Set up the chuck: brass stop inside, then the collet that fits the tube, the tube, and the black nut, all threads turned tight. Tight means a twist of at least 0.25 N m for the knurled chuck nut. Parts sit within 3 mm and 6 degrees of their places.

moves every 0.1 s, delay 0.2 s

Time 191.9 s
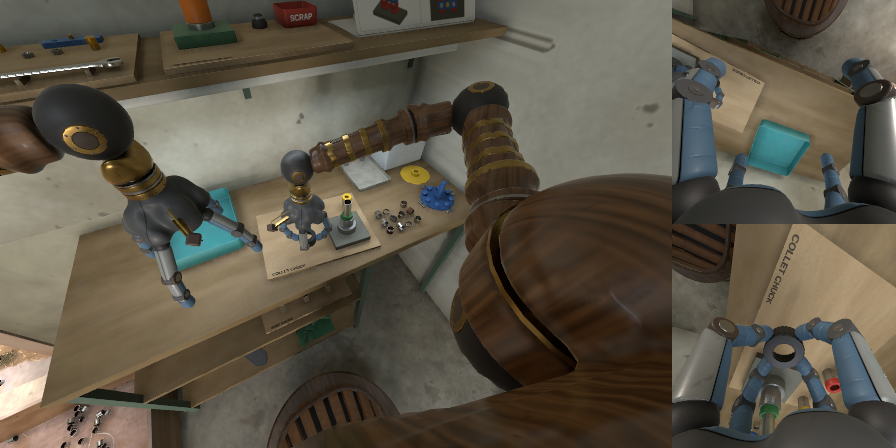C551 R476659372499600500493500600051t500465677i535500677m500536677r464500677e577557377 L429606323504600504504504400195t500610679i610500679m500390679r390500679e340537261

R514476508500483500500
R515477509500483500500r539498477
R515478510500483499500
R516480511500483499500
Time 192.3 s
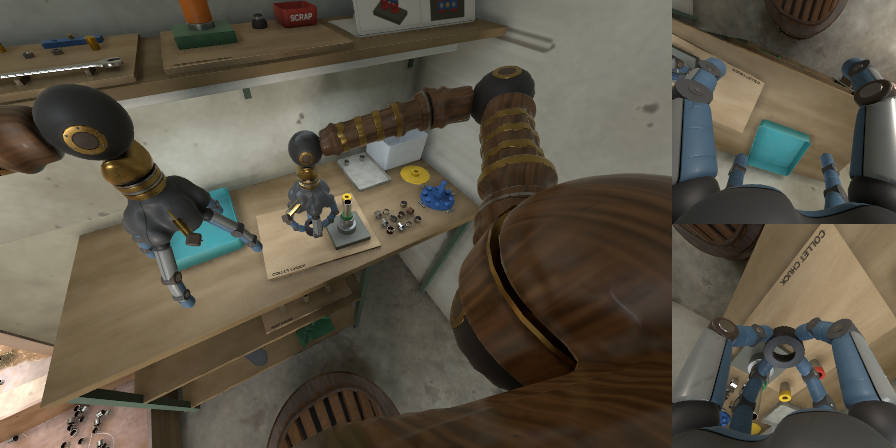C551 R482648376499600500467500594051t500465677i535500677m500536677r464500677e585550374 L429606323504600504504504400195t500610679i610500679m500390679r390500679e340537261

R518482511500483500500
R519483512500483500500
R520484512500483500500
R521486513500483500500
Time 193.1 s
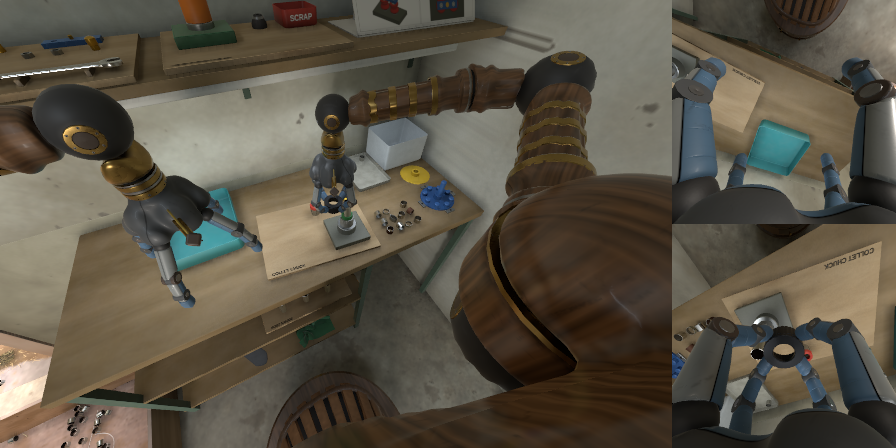C551 R500635389500600499421500561051t500465677i535500677m500536677r464500677e600544366 L429606323504600504504504400195t500610679i610500679m500390679r390500679e340537261

R520497512500484500500
R514502508500488499500
R507505504500493499500
R501503500
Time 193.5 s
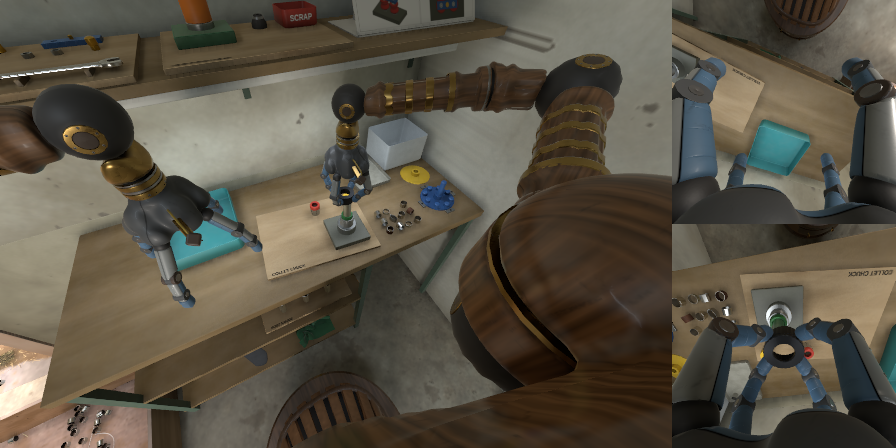C551 R508633394500600499410500543051t500465677i535500677m500536677r464500677e606545362 L429606323504600504504504400195t500610679i610500679m500390679r390500679e340537261

R499500499501499500500
hold
R500498498
hold
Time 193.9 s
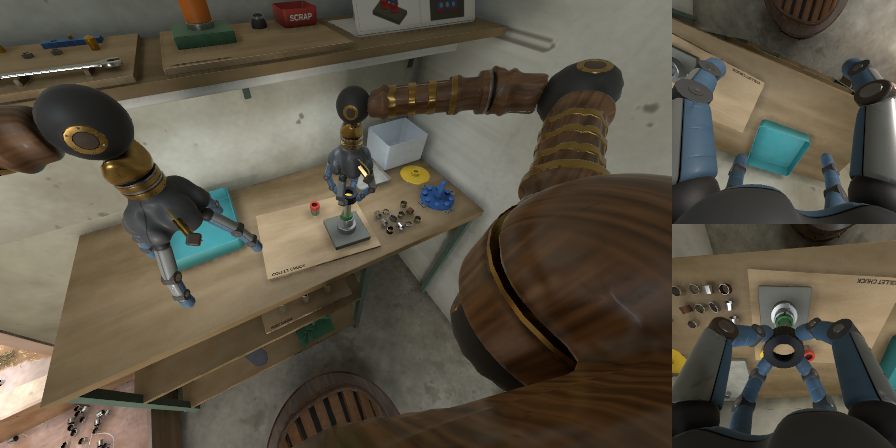C551 R509635395500600500408500539051t500465677i535500677m500536677r464500677e607546362 L429606323504600504504504400195t500610679i610500679m500390679r390500679e340537260

hold
R499498498
hold
hold
hold
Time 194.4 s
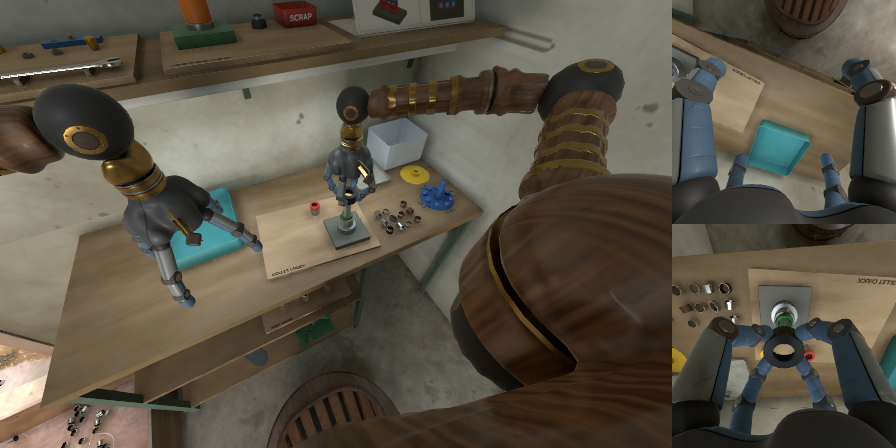C551 R509635395500600500408500539051t500465677i535500677m500536677r464500677e607546362 L429606323504600504504504400195t500610679i610500679m500390679r390500679e340537261

R500503498
R500508498
R500512499
R500514499
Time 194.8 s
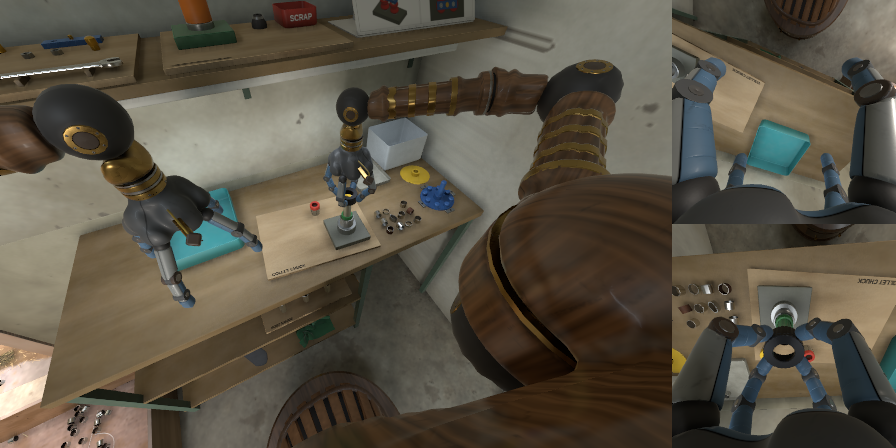C551 R509637395500600500408500539051t500465677i535500677m500536677r464500677e607547363 L429606323504600504504504400195t500610679i610500679m500390679r390500679e340537261

R500515498
R499514498
R499515498
R500515499
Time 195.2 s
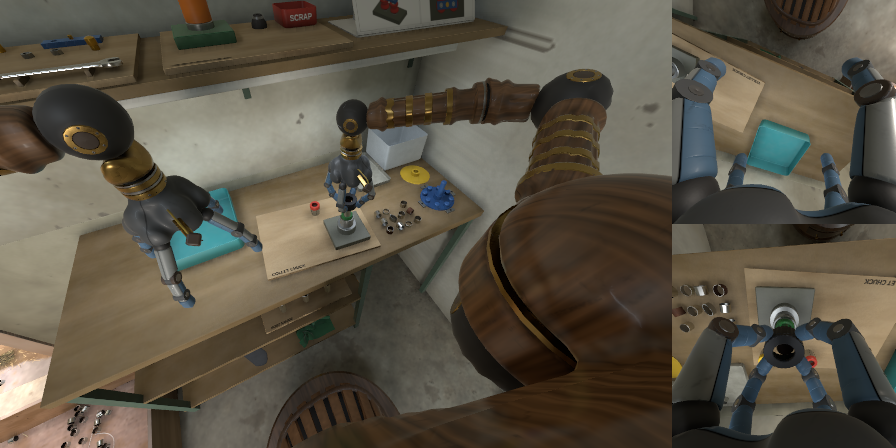C551 R509644395500600500408500539051t500465677i535500677m500536677r464500677e606551363 L429606323504600504504504400195t500610679i610500679m500390679r390500679e340537261

R500515498
R500515498
R499514499
R500514499
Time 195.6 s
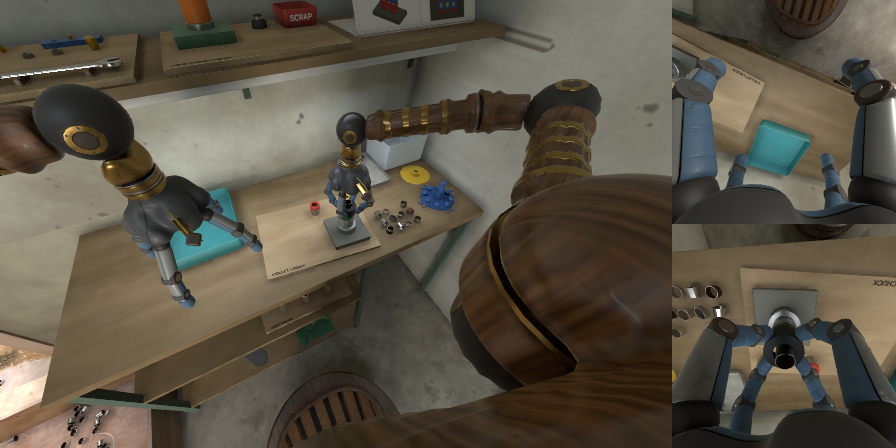C551 R509652395500600500408500539051t500465677i535500677m500536677r464500677e606555364 L429606323504600504504504400195t500610679i610500679m500390679r390500679e340537261

R500511498
R500508498
hold
hold
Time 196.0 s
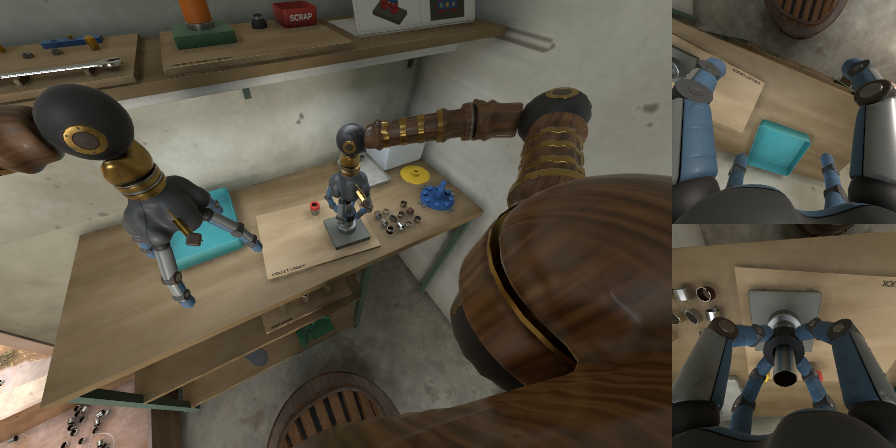C551 R509658395500600500408500539051t500465677i535500677m500536677r464500677e605558365 L429606323504600504504504400195t500610679i610500679m500390679r390500679e340537261

hold
R500499498500511500500
R500499498500524500500
R500499498500535500500
